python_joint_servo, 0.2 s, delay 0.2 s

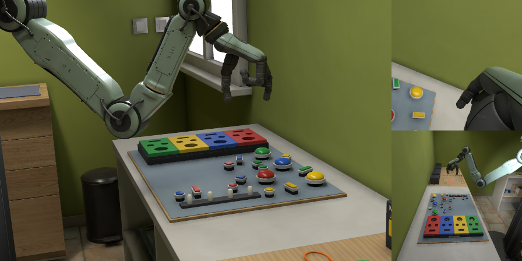R joints 12 39 112 8 -115 -6, 677 -83 288, 1 0 -100, 100 0 1, 53, tips 20 6 149, 20 102 150, 8 53 90, -13 48 80. Torso joints 611. Base. Camera 678 -1611 572, -9 97 -24, 100 8 -5
arm.servo_j([0.213, 0.685, 1.960, 0.142, -2.001, -0.111])
arm.gripper.move(0.053)
arm.move_thumb(0.020, 0.006, 0.149)
arm.move_index(0.020, 0.102, 0.150)
arm.move_middle(0.008, 0.053, 0.090)
arm.move_ring(-0.013, 0.048, 0.080)
torso.move(0.611)
base.move(0.000, 0.000, 0.000)

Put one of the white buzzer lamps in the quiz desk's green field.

arm.servo_j([0.255, 0.576, 2.051, 0.168, -1.986, -0.135])
arm.gripper.move(0.031)
arm.move_thumb(0.020, 0.022, 0.149)
arm.move_index(0.020, 0.090, 0.150)
arm.move_ring(-0.014, 0.048, 0.080)
